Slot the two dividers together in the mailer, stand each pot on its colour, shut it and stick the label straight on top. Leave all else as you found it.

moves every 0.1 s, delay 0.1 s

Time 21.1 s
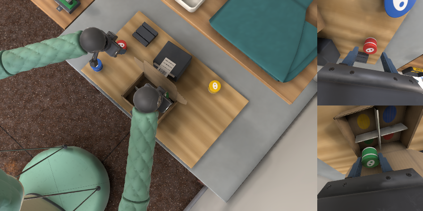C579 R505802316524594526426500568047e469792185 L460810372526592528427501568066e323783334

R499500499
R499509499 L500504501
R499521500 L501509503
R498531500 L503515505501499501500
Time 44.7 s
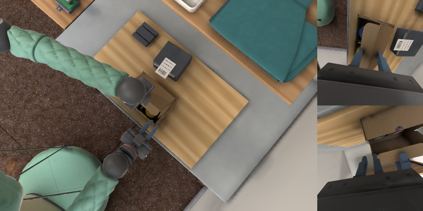C579 R499798287555542572424489564018e392790149 L486797314514598516566479572040e364751357

R541493506498489530500e583517516 L495520494512500489500
R541493522500488532500e598514524 L495517496513500488500
R536493536502487534500e604508532 L495513496512500489512
R524496547504485535500e592505542 L494510495508500493500
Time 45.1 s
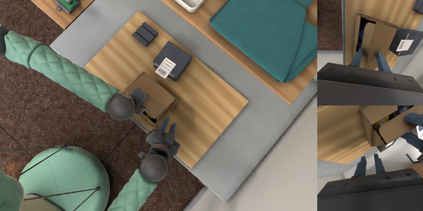C579 R516796295517559579428453550024e430795157 L485804312529590532561457567040e359754357

R511500551506484535500e573503551 L492508493502500498517
R500503553507482534500e557502557 L493504494
R493506551507480533500e544502561
R489509546507479532500e535501563 L497504497497500502500
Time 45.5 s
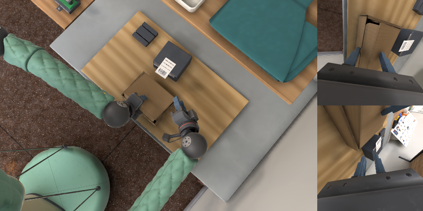C579 R518798317467547582451417528024e454796178 L483807310531589534560454566057e358756356

R486511540508479530500e527499563 L496512496494500505500
R486513534508478530500e523497564 L496515496494500506500
R486514526508478528500 L497514497496500504500
R490511517507481522500 L498502498
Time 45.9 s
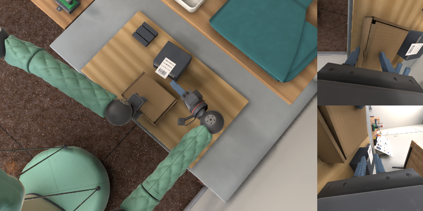C579 R514804332429514569486401506024e464795203 L482813309525593527563463569057e358758354

R492507509505487515500 L498486499
R495502503502493507500 L505473506498500501500
R497500500 L515469516496500503460
R499498499500500500500 L525467527494500505460e525476509
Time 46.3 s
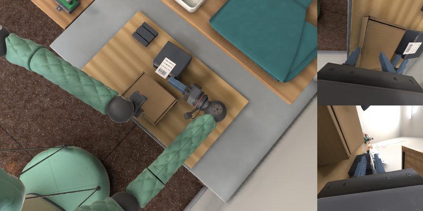C579 R512807335419500559500400500024e467794212 L485804312523594524564467570057e361754356

R499499499500500500500 L531468534493500506460e529473508
L528473530494500506460
R499499500 L519480522496500504472
L510488511498500502500
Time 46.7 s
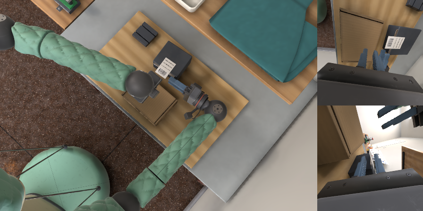C579 R512807335419500559500400500024e467794212 L497794324514598516566479572009e370745359

hold
L498497500
L498498500
hold
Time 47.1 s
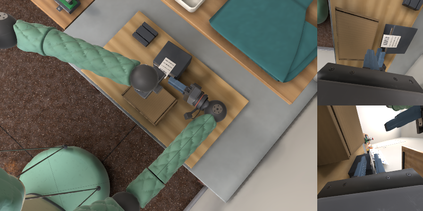C579 R512807334419500559500400500024e467794212 L497793325514598516566479572000e371744359

hold
hold
hold
R492498505
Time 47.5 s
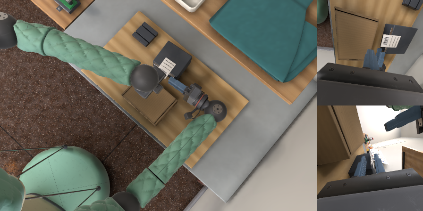C579 R512807335419500559500400500024e467794212 L498793325514598516566479572000e371744359

R484498510
R481498512
R483498511500500500476
R489498507
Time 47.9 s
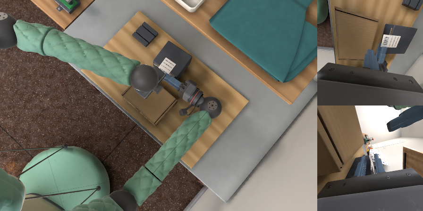C579 R505807339419500559500400500024e464795214 L497793325514598516566479572000e371744359

R495499502
hold
R499498499
R497494497
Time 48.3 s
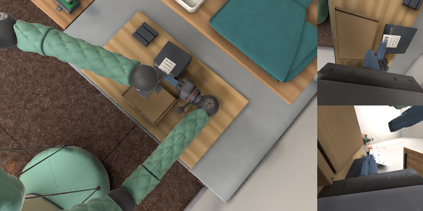C579 R505807340419500559500400500000e463795214 L498793325514598516566479572000e371744359

R498487495
R505478490500500499500
R517473485500500498500
R529480473499501498500
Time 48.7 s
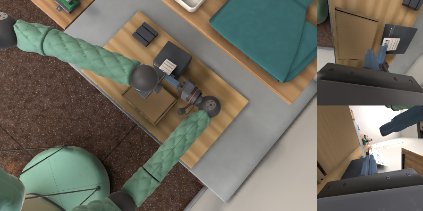C579 R507800336419501559499400500000e465795211 L497793325514598516566479572000e371744359

R532490461498503500500
R506499455494504505500
R475505455489505511500
R452505464484505515500
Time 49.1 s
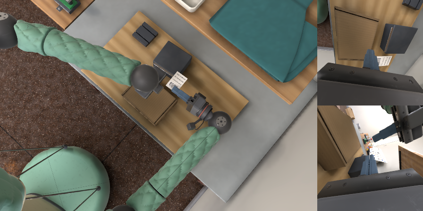C579 R511799319423501564506401510000e462796195 L498793325514598516566479572000e371744359

R445503471482505516500e455510462
R454501481485503514500
R469501488489502511500
R486500495494501507500
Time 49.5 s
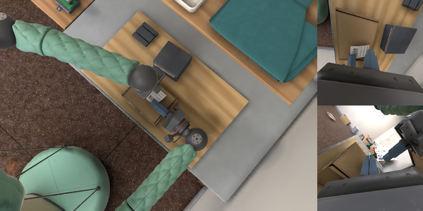C579 R492800310426501568526408530000e446799181 L497792325514598516566479572000e371744359

R495500498
R499498500
hold
R498499500 L498499499
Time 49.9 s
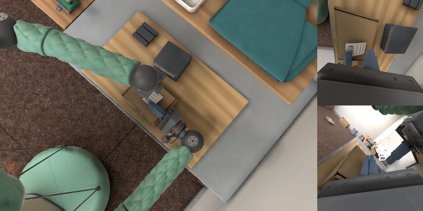C579 R491800310427500568529410531000e445799180 L498793325514598516566479572000e371744359

R498503500 L499505496
R498507500 L501514492
R498510499 L503525488
R499510499500499499500 L504532487
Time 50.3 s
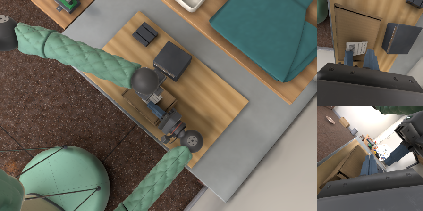C579 R491803310427500568529410531000e444799181 L499799322514598516566479572000e372747356

R499506500 L502531491
L500525497
L498517500
R498498500500500500510 L498511500
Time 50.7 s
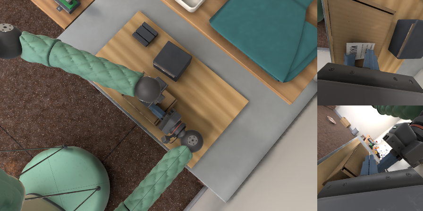C579 R491805310426500567528409531000e445799181 L499810320514598516566479572000e372751352

R498497499 L498506500
R499496498
R504495494
R511496489
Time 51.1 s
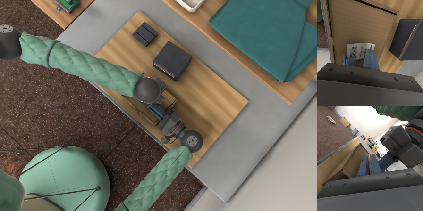C579 R492804309426500567528409531010e445799180 L499811320514598515566479572000e372752352

R519493482500501502500
R526487476499501503540
R528476474500501502540
R525468477500500501529 L499503500
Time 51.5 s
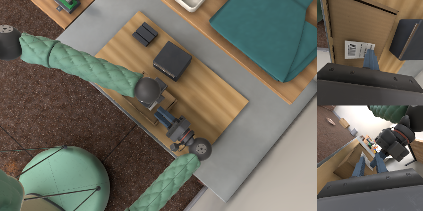C579 R502799300427499568531410531051e450797175 L499811320514598516566479572000e372752352

R518473482500499499500e515495496 L498499500
R512482488501499497500e512497499 L496495498
R504491495 L490495491
L485497485
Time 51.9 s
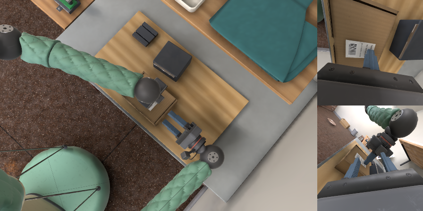C579 R508792295426500568529409531060e454795173 L498810319514598516566479572000e371752352

L488502488
L494506494
L498505498
L499504499
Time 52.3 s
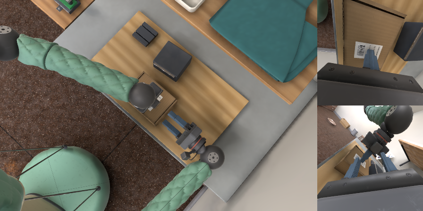C579 R508791294426500568529409531060e454795173 L495811316514598516566478572000e369754352

hold
hold
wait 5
L498499498
L496495496
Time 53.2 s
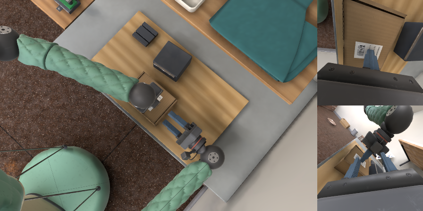C579 R508791295426500568529409531060e454795173 L495811316514598516566479572000e369754352

R499498499 L490495489
L486497485
L488503488
L494507495
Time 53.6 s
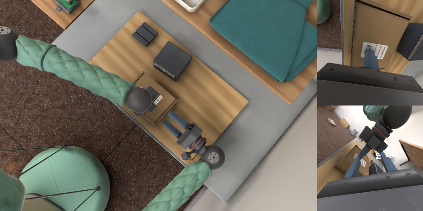C579 R508791294426500568529409531060e454795172 L491811311514598516566479572000e367755352

hold
L499504500
hold
hold
hold
